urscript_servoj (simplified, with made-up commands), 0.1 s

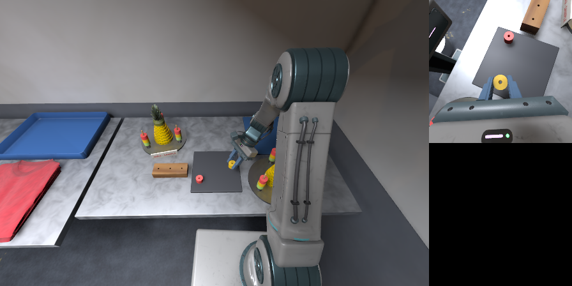R joints -3 29 -5 119 35 54 32, 438 92 96, -25 43 -87, 86 50 0, 29. Torso joints 506. Base. Camera 2 153 715, 67 3 -75, 4 -100 0
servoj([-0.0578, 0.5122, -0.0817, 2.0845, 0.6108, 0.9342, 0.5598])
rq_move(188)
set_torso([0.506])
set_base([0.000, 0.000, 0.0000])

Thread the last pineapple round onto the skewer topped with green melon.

servoj([-0.0625, 0.3947, -0.1083, 2.0589, 0.5486, 1.0665, 0.6380])
rq_move(205)
set_base([0.000, 0.000, 0.0001])
